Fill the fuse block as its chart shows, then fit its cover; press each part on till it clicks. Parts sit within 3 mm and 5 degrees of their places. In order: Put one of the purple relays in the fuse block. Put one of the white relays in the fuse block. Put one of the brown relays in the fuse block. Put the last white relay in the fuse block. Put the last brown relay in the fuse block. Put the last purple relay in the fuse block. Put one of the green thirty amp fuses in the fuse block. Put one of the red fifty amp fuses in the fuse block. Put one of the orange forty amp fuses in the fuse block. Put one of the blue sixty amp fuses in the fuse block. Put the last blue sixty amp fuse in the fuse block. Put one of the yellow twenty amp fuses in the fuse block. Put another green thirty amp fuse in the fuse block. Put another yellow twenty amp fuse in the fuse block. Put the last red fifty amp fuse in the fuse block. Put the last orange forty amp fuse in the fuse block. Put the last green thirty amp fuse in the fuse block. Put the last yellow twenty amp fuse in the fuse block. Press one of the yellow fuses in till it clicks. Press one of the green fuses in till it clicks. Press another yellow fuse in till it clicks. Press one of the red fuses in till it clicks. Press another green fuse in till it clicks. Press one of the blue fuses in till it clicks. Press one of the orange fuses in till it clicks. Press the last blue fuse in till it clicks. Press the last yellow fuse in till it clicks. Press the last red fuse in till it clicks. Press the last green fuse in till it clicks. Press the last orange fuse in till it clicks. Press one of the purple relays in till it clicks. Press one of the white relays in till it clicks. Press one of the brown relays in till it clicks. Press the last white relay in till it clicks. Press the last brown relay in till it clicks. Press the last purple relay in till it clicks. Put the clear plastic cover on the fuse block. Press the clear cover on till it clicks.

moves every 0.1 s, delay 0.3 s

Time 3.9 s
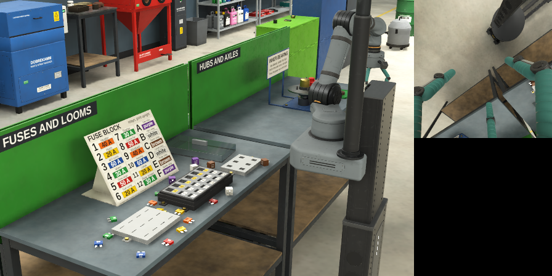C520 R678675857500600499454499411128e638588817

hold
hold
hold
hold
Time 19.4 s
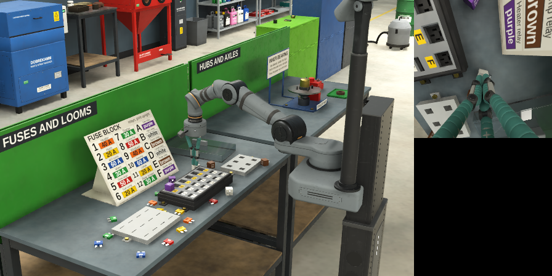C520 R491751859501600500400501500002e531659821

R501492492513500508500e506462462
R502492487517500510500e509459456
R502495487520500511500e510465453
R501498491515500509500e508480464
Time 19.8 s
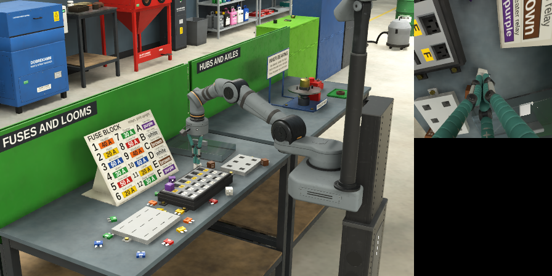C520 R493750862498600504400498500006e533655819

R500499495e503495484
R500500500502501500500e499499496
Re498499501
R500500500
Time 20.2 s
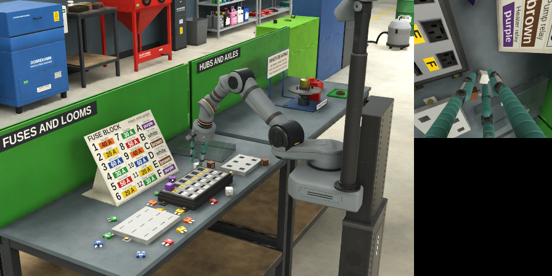C520 R493748856483595528401483497039e536641802

hold
hold
R503503500500498500500
R507506500500496499500
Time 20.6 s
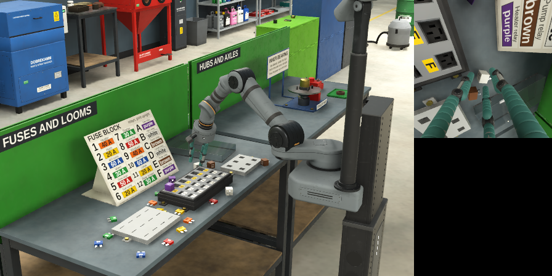C520 R493748856483594529401483498045e536641801

R508509501500496499500
R505511500500497500500
R503511500500498500500
R501508499500499500460
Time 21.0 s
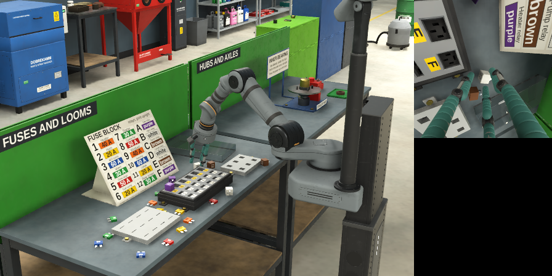C520 R495749856483594529401484495045e537641801

R500505499500500500460
R500503500500500500460
R500501500500500500462
R500501500
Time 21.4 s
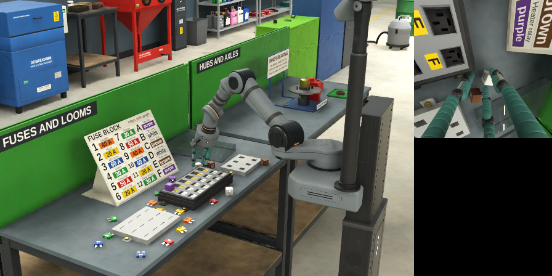C520 R496753856482594528402484492043e537642803

hold
hold
R500489500
R500475499497502501500
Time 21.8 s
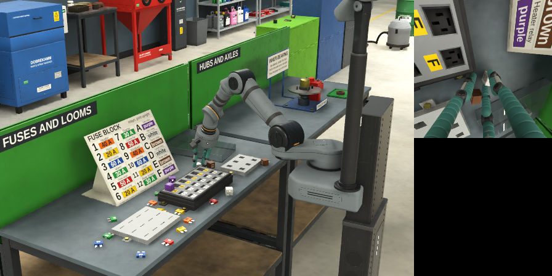C520 R496754856482594528402484492033e537643803

R497462492489507506500
R494459482480511510500
R489465472473514513500
R485474465469516513500
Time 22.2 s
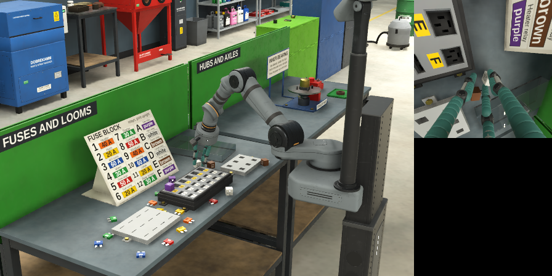C520 R496749856482594527402483493032e538640802

R483481461466517511500
R483487460465516508500
R483492460464516506500
R484495460463515504500
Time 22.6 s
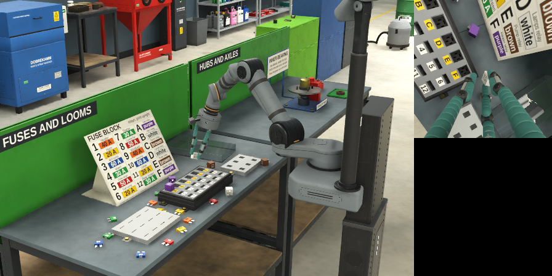C520 R492734845469595499407471522032e545632806

R485497460463513501500
R484498460463512498500
R484499461463510496500
R484501461463508495500
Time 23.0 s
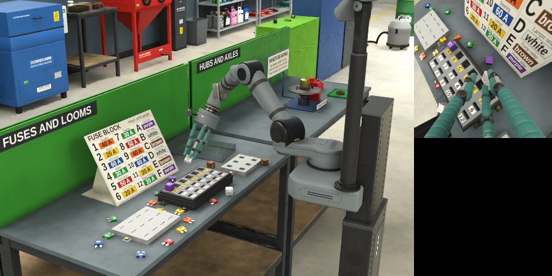C520 R485730827457582461418484556032e546638816

R485503461465506494500
R485506462469504493500
R489511471481503495500
R494514481492501498500
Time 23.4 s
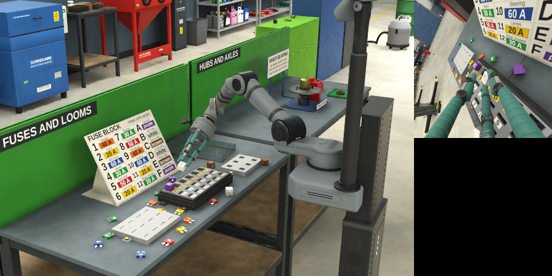C520 R479730810453554430428523566032e541652826

R498509491
hold
hold
hold
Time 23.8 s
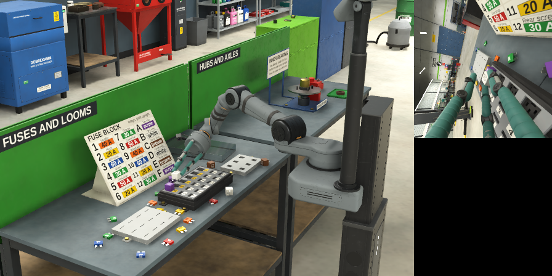C520 R474734798453533418433548557032e535666827

R500506500501501501500
R501511500502501502500
R501512500502500502500
R500511500501500501500
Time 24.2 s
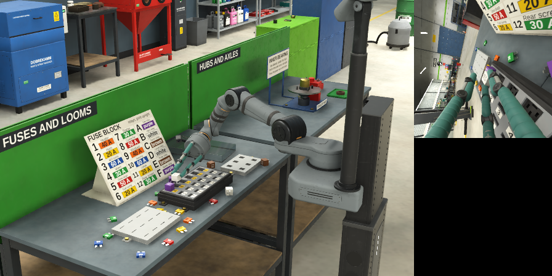C520 R474734797453533418433548557032e534667827

R500509500
R500508501
hold
R500503500
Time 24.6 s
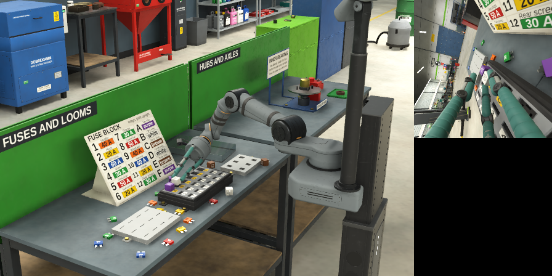C520 R474739797452534419433545559032e534669828

hold
hold
R500503500501500500510
R500503500501500500507
hold
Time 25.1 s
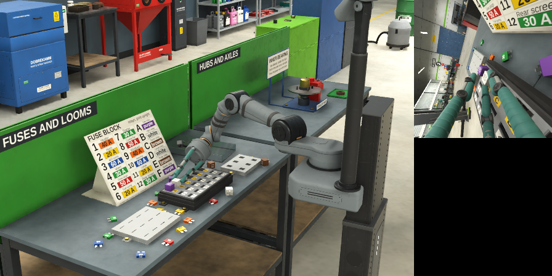C520 R474741797452533419433545559032e534671828

hold
R500495500
R500489500
R500485500
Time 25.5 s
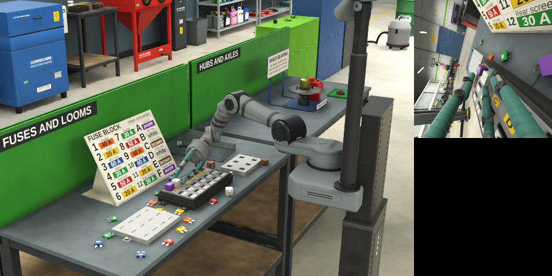C520 R474742797452534419433544559039e534672828

R501483499
R507484512506498501500
R517489534516495503500
R526494551526491504460
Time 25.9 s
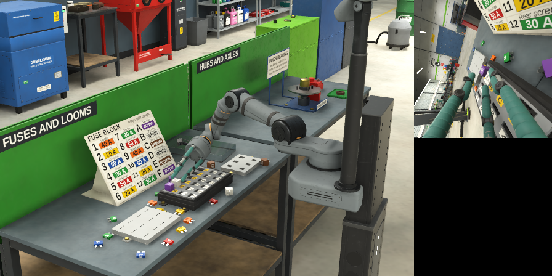C520 R474738797451534419433544559039e534668827

R529497554532487505500
R528499552535483505500
R527501551536480503500e509477491
R527502553535478501500
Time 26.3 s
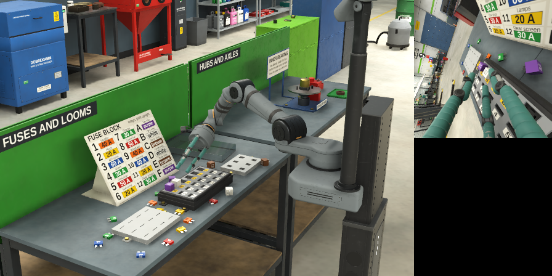C520 R480733810455549425427528562038e540658829

R527503553533477499500
R528505554532475496500
R529507555532473494500
R527512553529473492500
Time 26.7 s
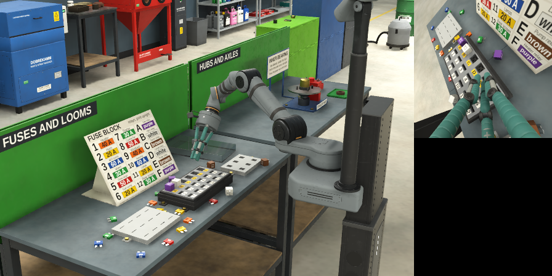C520 R493733832469581449411495545007e545647827

R525519551525475490500
R519525541519481491500
R511528524511489495500
R505522509
